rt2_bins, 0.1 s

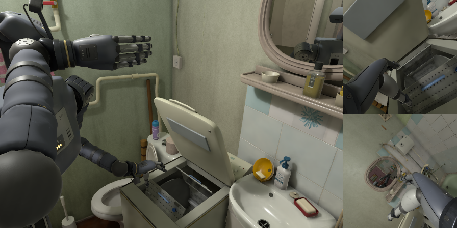R 358 10 1596, 36 93 -5, 93 -36 8, 96, tips 15 -12 123, 21 106 124, 4 106 125, -13 107 122, -28 104 102. L 345 336 887, 30 30 -90, -64 -64 -43, 96, tips 15 12 123, 21 -106 124, 4 -106 125, -13 -107 122, -28 -104 102. Camera 555 -589 1688, -13 90 -43, 99 14 0

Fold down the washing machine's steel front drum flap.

0 128 128 128 128 128 128 0 128 128 128 128 128 128 128 128 128 128 128 128 128 128 128 137 136 116 128 128 126 0 128 128 128 128 128 128 128 128 128 128 128 128 128 128 128
